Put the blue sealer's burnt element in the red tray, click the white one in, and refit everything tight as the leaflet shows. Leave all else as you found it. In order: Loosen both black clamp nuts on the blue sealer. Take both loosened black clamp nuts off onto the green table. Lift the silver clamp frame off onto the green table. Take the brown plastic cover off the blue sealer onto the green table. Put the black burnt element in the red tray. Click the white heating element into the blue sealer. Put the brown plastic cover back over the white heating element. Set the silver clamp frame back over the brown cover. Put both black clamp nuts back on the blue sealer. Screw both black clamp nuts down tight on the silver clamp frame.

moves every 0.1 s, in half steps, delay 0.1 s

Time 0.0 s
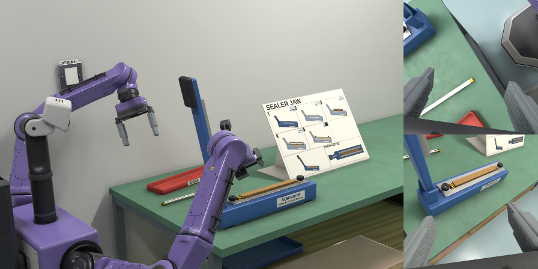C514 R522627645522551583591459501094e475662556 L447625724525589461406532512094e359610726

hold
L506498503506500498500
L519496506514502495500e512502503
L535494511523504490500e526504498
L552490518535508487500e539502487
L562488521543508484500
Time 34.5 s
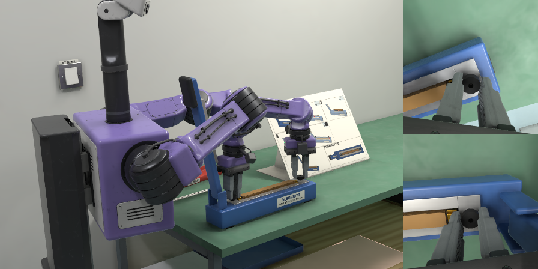C514 R516664690494600496443493418023e522579614 L574663730501600500596500527023e492597715

R500500500509358507500 L500500500500356502500
R500500500509358507500 L500500500500358502500e502500496
R500500500511358507500 L500500500500358500500
R500500500511358507500 L500500500500358500500
R500500500511358507500 L500500500500358500500
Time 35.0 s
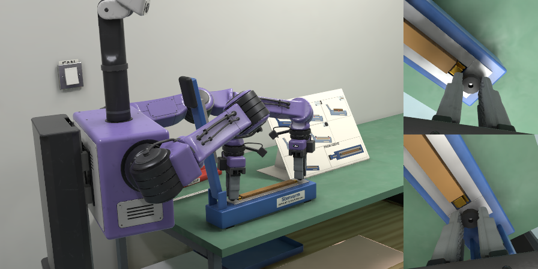C514 R516663690494600495544498410022e524581613 L574663730500600500522500597023e492596714

R500500500511358507500 L500500500500358500500
R500500500511358509500 L500500500500358500500
R500500500511358509500 L500500500500356500500
R500500500509358509500 L500500500500356500500
R500500500509358509500e502506498 L500500500500358500500
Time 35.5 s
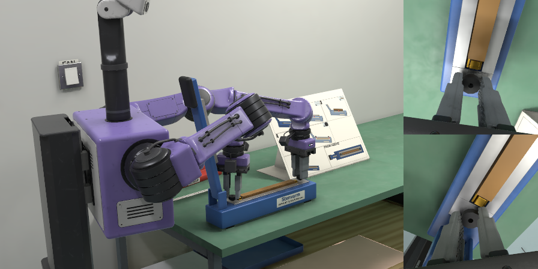C514 R516663690495600495600505495022e525583612 L574663730500600500425500566023e493594712

R500500500509358509500 L500500500500358500500
R500500500509358509500 L500500498500358500500
R500500500509358507500 L500500498498358500500
R500500500509358507500 L500500498498358500500
R500500500509364507500 L500500500500364500500
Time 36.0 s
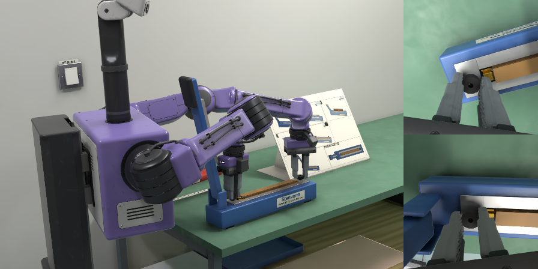C514 R516663690494600496552506585022e526584612 L574663730500600500406500466023e493593710

R500500500504404506500 L500500500500404500500
R500500500502450504500 L500500500500450500500
hold
hold
hold
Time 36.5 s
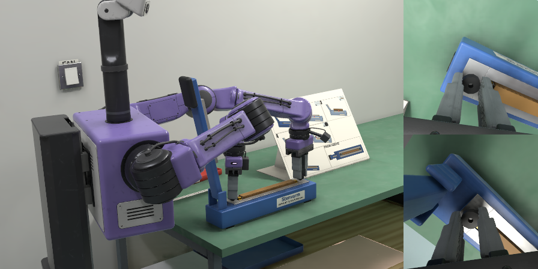C514 R516663690494600495501505600022e526585612 L574663730500600500436500423023e494592709

R500500500498548498514e496492500 L500500500500548500515
R500500500496594496510 L500500500500596500509
R500500500492630495500 L500500500500630500500
R500500500492640495500 L500500500500640500500
R500500500491642493500 L500498500500642500500e497510512
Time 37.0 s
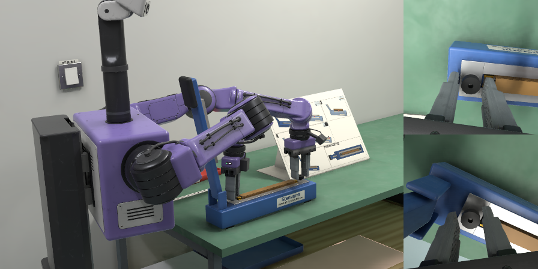C514 R516664690494600496543507590032e526584612 L574663730500600500409500458032e494593710

R500500500491642493500 L500498498500642500500
R500500500491642493500 L500500500500642500500
R500500500492642495500 L498502500500642500500
R500500500492642495500e494490502 L500500500500642500500
R500500498492642495500 L500498500500642500500
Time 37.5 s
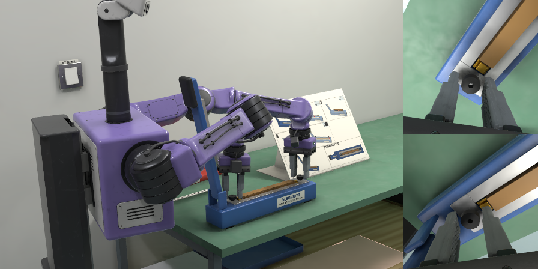C514 R516664690494600496600506494032e525583612 L574663730500600500426500567032e493595712

R498500500491642493500 L500498500500642500500
R498500500489642493500 L500500500500642500500
R500498500489642493500 L500500498500642498500
R500500500491642493500 L500500500500642498500
R500500498491642493500 L500500500500642498500
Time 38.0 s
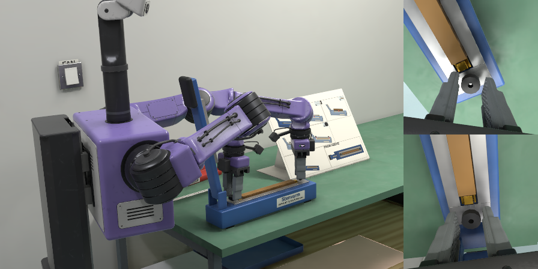C514 R516663690494600495543499410032e524581613 L574663730500600500523500597032e492595714

R498500498492642495500e492488503 L500500498500644500500e497514508
R500498500492642495500 L500500500502644500500
R500498500492642495500 L500500500502642500500
R500500500491642493500 L500500500500642500500
R500500500491642493500 L500500500500642500500
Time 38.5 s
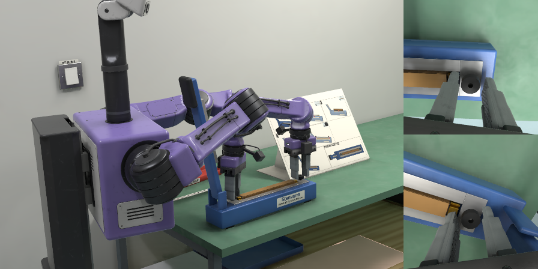C514 R516663690494600496442493419032e522579613 L574663730500600500597500526032e492598715

R500500500492642495500 L500498500500642498500
R500500500492634495500e486486505 L500500500500634498500
R500500500494594497500 L500500500500594500500
R500500500496550498500 L500500498500550500500
hold
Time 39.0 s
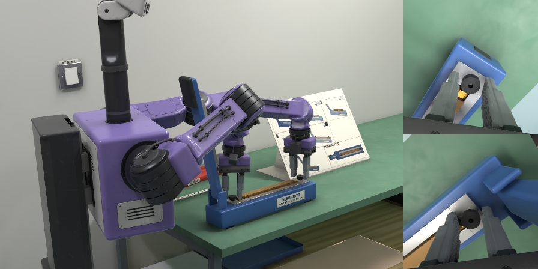C514 R516664690494600496400494498032e520577614 L574663730500600500579500439032e492599715

hold
L500500500
R498500500500492500481 L500500500500492500481
R498498500504452502500 L500500500500452500500
R500498500506406503500 L500500500500406500500
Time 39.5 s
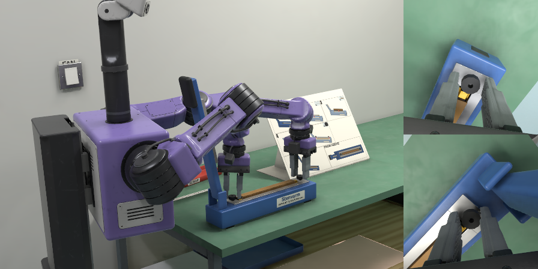C514 R516664690494600495400494499022e520577614 L574663730500600500579500438024e492598716

R500498500508374505500 L500500500500374500500
R500498500509362507500 L500500500500362500500
R500498500509358507500 L500500500500358500500e502498500
R500500500509358509500 L500500500500358500500
R500500500509358507500 L500500500500358500500
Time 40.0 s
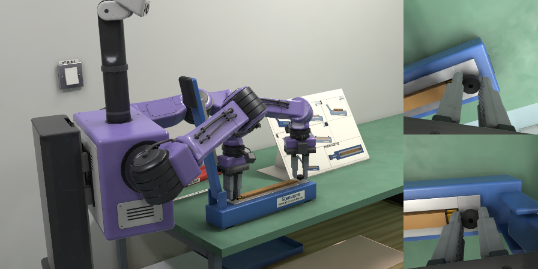C514 R516664690495600496443493418022e523580613 L574663730500600500596500527023e492597715

R500500500509358507500 L500500500500358500500
R500500500509358507500e504506498 L500500500500356500500
R500500500509358507500 L500500500498356500500
R500500500511358507500 L500500500498358500500
R500500500511358507500 L500500500500358500500
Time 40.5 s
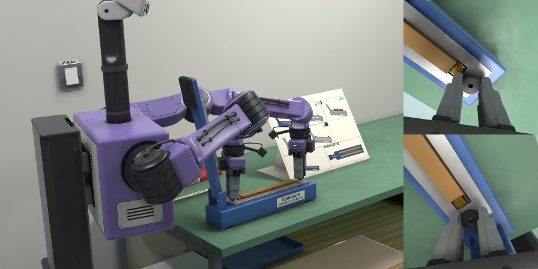C514 R516663690494600495534497406022e523581613 L574663730500600500533500595023e492595714

R500500500511358507500 L500500500500358502500
R500500500509358507500 L500500500498356500500
R500500500509358509500 L500500500500358500500
R500500500509358509500e504504498 L500500500500358500500
R500500500509358509500 L500500500500358500500
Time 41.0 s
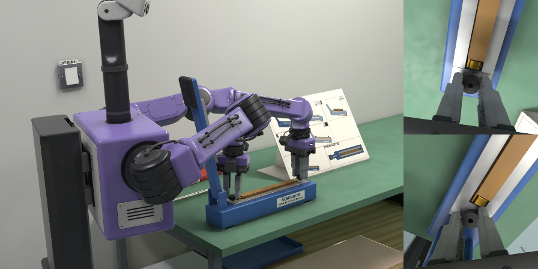C514 R516663690495600495599504485022e525583613 L574663730500600500433500574023e493594712

R500500500509356509500 L500500500500356500500
R500500500509356509500 L500500500500356500500e504500498
R500500500509358509500 L500500500500358500500
R500500500509358509500 L500500500500358500500
R500500500507366507500 L500500500500366500500
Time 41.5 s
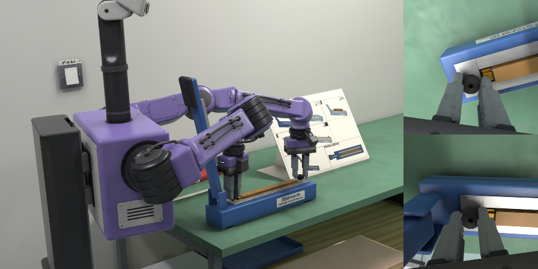C514 R516663690495600496560506580022e526584612 L574663730500600500403500476023e493593711

R500500500504406506500 L500500500500404500500
R500500500502450504500 L500500500500450500500
hold
hold
hold
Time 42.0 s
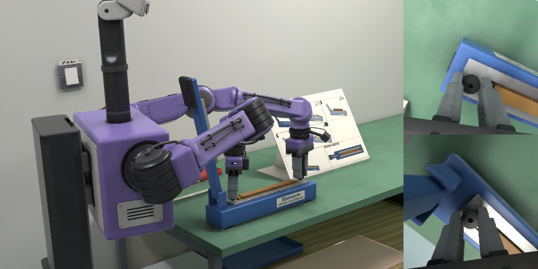C514 R516663690494600496501505600022e526585612 L574663730500600500436500423023e494593710

R500500500498548498514 L500500500500548500515
R500500500494596495510e496492500 L500500500500596500508
R500500500492630495500 L500500500500630500500
R500500500491640493500 L500500500500640500500
R498498500491642493500 L500500500500642500500
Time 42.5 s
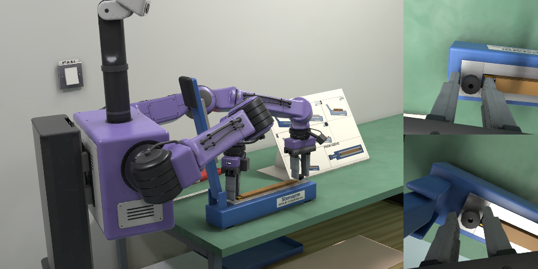C514 R516663690494600495553507585032e526584612 L574663730500600500405500468031e493593710

R498498500491642493500 L500500498500642500500
R500500500492642495500e494492502 L500500500500642500500
R500500500492642495500 L498500500500642500500
R500500500491642493500 L498500500500642500500
R500500500491642493500 L500500498500642500500
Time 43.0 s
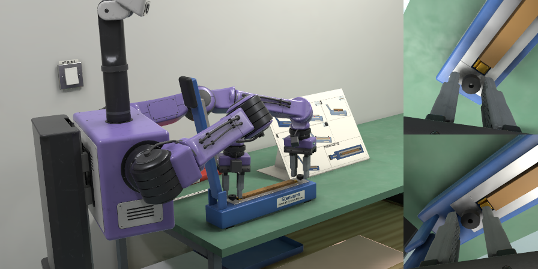C514 R516663690493600496600507505032e525583612 L574663730500600500419500559031e493594712

R500500500491642493500 L500498500500642500500e497510510
R500500498492642495500 L500500500500642500500
R500500500492642495500 L500500500500642500500
R500500500492642495500 L500500500500644500500
R500498500489642493500e490490505 L500500500500644500500
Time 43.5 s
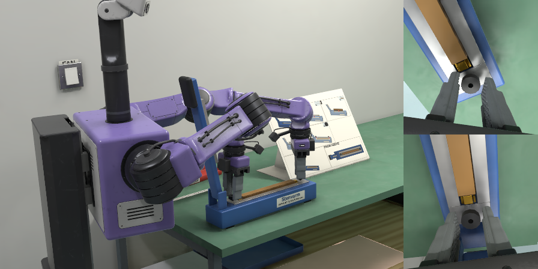C514 R516663690493600496552500415032e524582612 L574663730500600500513500599031e492596713

R500498498489642493500 L500498500500642498500
R500500500491642493500 L500500500500642498500
R500500500491642493500e490486503 L500498500500642498500
R500500500492642495500 L500500498500642500500
R500500500492642495500 L500500500500642500500
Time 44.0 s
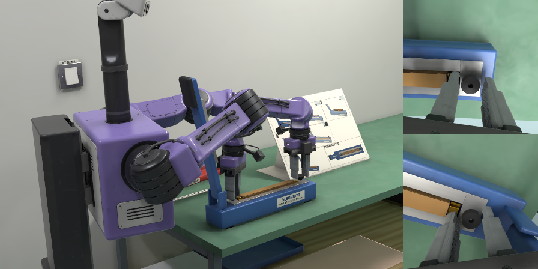C514 R516663690494600496442493419032e522579613 L574663730500600499597500526031e492597715

R500500500492642495500 L500500500502642500500
R500500498492634495500 L500500500500634498500e495512512
R500500498494594497500 L500500500500596498500
R498500500496550498500 L500500500500550500500
hold
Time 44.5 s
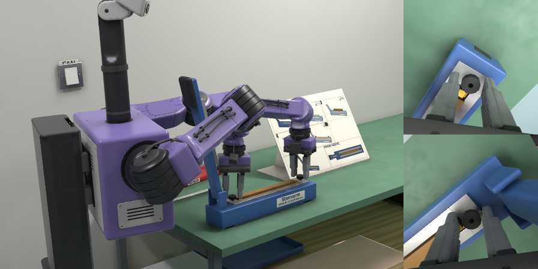C514 R516663690494600496400494498032e521578614 L574663730500600500579500438031e491599716

R500498500
hold
hold
hold
R500500500504450502481e500500500 L500500500500450500481
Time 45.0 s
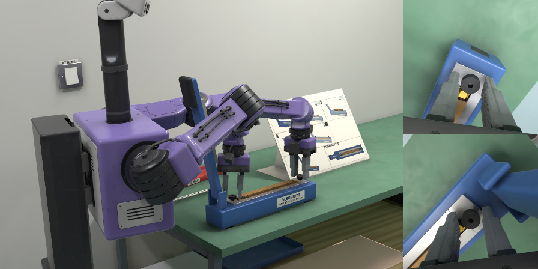C514 R516663690494600495400494502032e521577614 L574663730500600500577500436031e492599716

R500500500506400503500 L500500500500400500500
R500500500508364505500 L500498500500364500500
R500500500509354507500 L500498500500354500500
R500500500509352507500 L500498500500350500500
R500500500511350507500 L500500500500350500500
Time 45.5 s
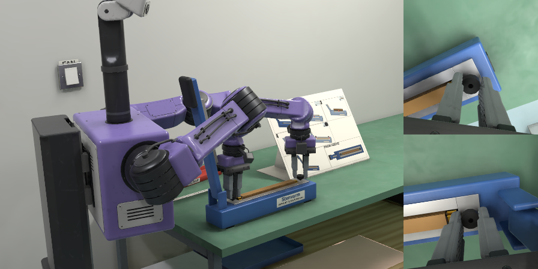C514 R516663690494600495437493423022e522579614 L574663730500600500598500520024e492598715

R500500500511350507500e508506495 L500500500500350500500
R500500500509350509500 L500500500500350502500
R500500500509352507500 L500498500500350502500
R500498500511352507500 L500498500500350500500
R500498500511350507500 L500496500500350500500
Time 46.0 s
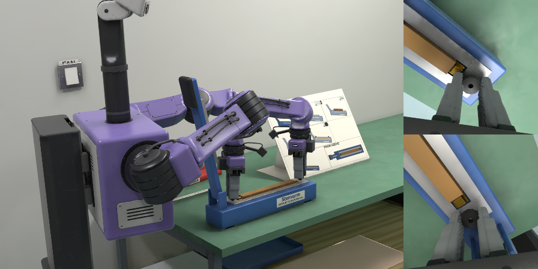C514 R516663690494600495543498410022e524581613 L574663730500600500524500597024e492596713

R500496500511350509500 L500496500500350500500
R500496500511350509500 L500494500500352500500
R500496500511360509500 L500496498500360500500
R500496500508400505500e504498496 L500496500500400500500
Le500504504
